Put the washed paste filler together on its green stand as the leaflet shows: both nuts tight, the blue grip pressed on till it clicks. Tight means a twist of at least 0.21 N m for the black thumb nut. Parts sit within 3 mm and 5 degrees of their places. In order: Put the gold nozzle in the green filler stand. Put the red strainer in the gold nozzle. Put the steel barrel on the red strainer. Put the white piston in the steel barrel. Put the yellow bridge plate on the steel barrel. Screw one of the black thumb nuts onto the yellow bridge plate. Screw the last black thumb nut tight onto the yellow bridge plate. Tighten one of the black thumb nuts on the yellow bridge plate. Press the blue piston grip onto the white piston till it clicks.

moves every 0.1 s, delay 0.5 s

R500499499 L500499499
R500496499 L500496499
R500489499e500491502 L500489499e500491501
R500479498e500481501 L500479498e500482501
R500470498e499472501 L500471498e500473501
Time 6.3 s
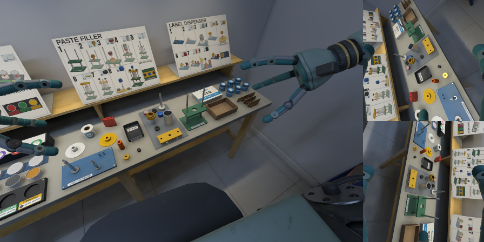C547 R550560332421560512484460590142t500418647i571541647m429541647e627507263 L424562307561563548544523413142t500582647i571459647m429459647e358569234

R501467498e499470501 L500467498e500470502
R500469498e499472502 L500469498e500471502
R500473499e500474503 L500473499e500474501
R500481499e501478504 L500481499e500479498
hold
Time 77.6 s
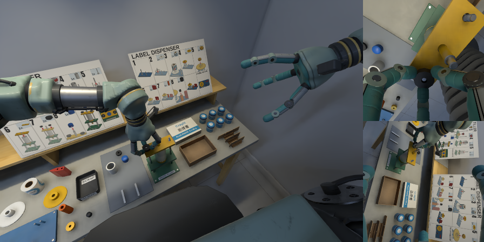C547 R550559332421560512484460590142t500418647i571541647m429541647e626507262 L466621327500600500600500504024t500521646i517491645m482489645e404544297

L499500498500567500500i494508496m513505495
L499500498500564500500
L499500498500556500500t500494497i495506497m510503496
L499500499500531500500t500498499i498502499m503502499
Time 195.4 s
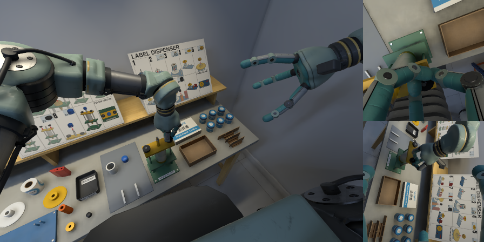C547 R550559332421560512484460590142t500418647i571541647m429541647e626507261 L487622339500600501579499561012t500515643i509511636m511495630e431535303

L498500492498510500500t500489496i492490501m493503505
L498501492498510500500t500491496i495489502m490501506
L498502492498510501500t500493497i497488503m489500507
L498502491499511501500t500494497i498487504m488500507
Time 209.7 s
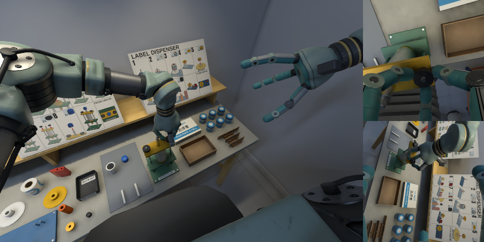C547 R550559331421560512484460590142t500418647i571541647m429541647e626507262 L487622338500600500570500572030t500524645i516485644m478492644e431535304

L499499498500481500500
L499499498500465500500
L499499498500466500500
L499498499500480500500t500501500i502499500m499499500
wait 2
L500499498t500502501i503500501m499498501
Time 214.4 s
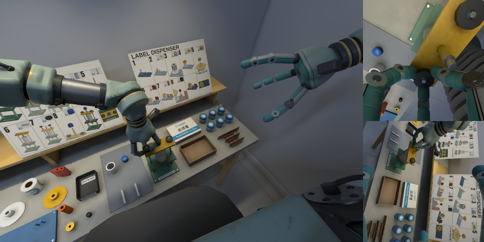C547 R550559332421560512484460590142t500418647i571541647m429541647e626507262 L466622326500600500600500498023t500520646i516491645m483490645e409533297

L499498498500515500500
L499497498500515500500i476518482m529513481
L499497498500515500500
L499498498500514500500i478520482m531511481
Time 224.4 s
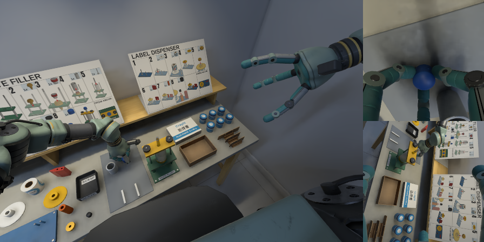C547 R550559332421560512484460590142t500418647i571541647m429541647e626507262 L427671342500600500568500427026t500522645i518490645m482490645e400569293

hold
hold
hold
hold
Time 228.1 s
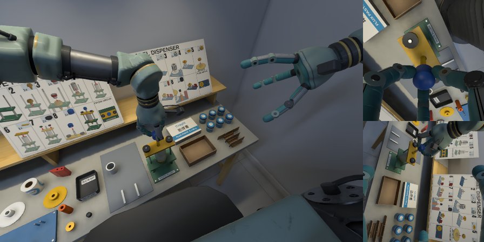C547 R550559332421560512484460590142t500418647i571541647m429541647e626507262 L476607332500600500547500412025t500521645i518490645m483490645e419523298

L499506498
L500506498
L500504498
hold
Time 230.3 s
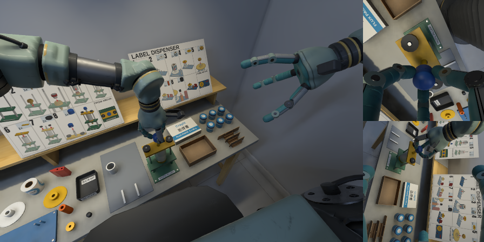C547 R550559332421560512484460590142t500418647i571541647m429541647e626507262 L476611332500600500547500412027t500522645i518489645m482489645e420525299

Lt500503501i504498501m497498501
L499497498m496498501
L499488498t500503501
L499476498t500504501i504498501m496498501
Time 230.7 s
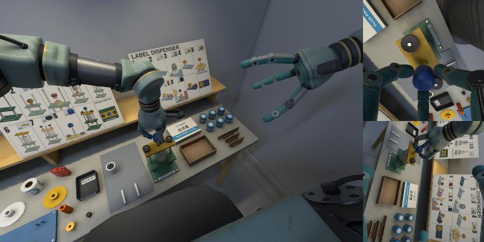C547 R550559332421560512484460590142t500418647i571541647m429541647e626507262 L476611332500600500547500412034t500526645i521487645m479487645e420525299

L500467498506500498500t500509500i508496500m492496500
L500465496514500497500i507496500
L499467494519500496500i505497500
L497468493521500495500t500502500
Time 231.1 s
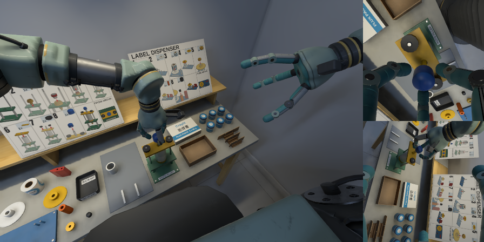C547 R550559332421560512484460590142t500418647i571541647m429541647e626507262 L476611332500600500547500412042t500529646i525486646m475485646e420525299

L493470493522500495500
L488471494522501494500
L482476496522501495500
L477481498522500495500
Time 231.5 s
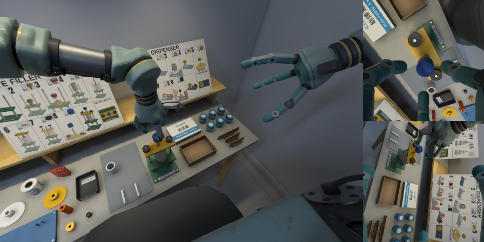C547 R550559331421560512484460590142t500418647i571541647m429541647e626507261 L477601332502600510547507412057t500537646i531482646m468482646e417519295

L475489498520500495500
L476494499518500495500
L484498499512500497500
hold
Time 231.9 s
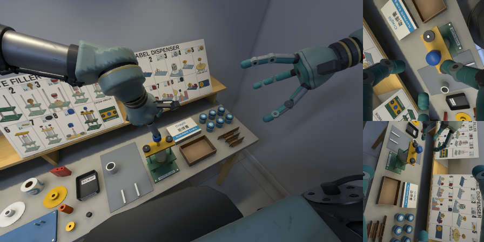C547 R550559332421560512484460590142t500418647i571541647m429541647e626507262 L474591331508593535548527416060t500538646i532481646m467481646e409511288

L498499499
hold
hold
hold
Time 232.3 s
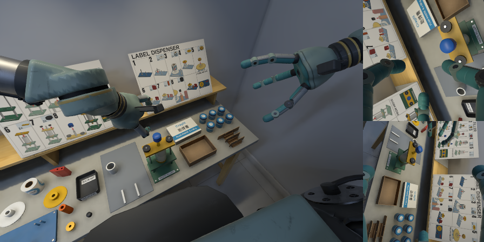C547 R550559332421560512484460590142t500418647i571541647m429541647e626507262 L466587332514582556550543425060t500538646i532481646m467481646e398510280

hold
hold
hold
hold
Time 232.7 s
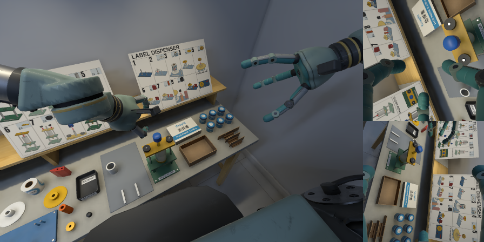C547 R550559332421560512484460590142t500418647i571541647m429541647e626507262 L466587332514580558550545426060t500538646i532481646m467481646e396511279

hold
hold
hold
hold
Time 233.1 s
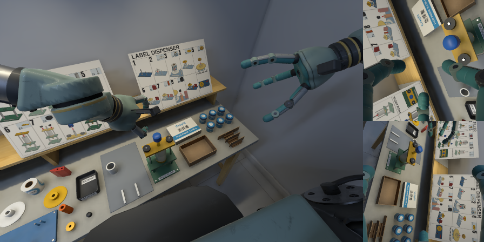C547 R550559332421560512484460590142t500418647i571541647m429541647e626507262 L465587332514580558550545426060t500538646i532481646m467481646e396511279

hold
hold
hold
hold
hold
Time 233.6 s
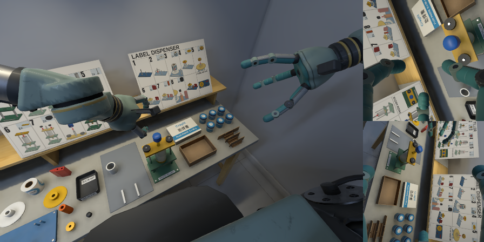C547 R550559332421560512484460590142t500418647i571541647m429541647e626507262 L465587332514580558550545426060t500538646i532481646m467481646e396511279

hold
hold
hold
hold
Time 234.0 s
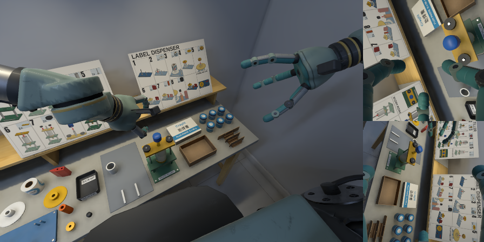C547 R550559332421560512484460590142t500418647i571541647m429541647e626507262 L465587332514580558550545426060t500538646i532481646m467481646e396511279

done
